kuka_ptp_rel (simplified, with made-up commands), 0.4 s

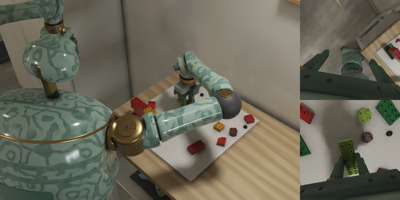R joints 124 64 -110 105 -115 99 -46, 531 -352 820, 0 0 -100, 82 -57 0, 30. L joints 149 34 -100 105 164 -116 108, 467 134 1037, 0 0 -100, 0 -100 0, 110. Torso joints 156. Base. Camera -535 -511 1822, 71 21 -67, 25 -97 -4

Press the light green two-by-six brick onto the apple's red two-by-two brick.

R: PTP_REL {A1 5.98, A2 -2.26, A3 6.02, A4 5.57, A5 0.37, A6 11.67, A7 24.67}
R: GRIP(0.0)
L: PTP_REL {A1 -0.02, A2 -0.05, A3 0.00, A4 -0.06, A5 0.00, A6 -0.01, A7 0.00}
